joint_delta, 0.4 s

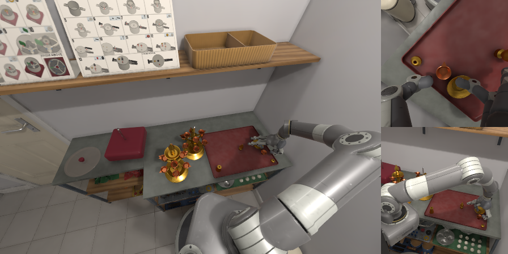R joints 45 61 35 86 -53 53 -85, 637 -217 63, 1 5 -100, 27 96 6, 47, tips 0 -36 158, 30 125 157, 0 34 160, -30 125 157. Torso joints 844. Base. Head 18 50. Camera 13 180 908, 61 19 -77, 30 -95 0

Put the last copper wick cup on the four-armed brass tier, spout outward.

R496530496490483482518501t500499500i500500500m500500500r500500500 B500500500
